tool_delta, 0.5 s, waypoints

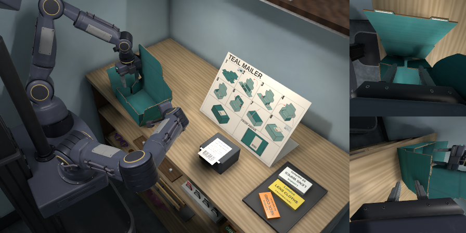R -53 945 962, -25 61 75, -35 -78 52, 37. L -216 963 1200, 1 100 1, 82 -1 57, 58. Base. Camera 1043, 0 71 71, 100 1 0

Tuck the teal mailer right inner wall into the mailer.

R511539553487500503533 L500500508501500500501 B500500500
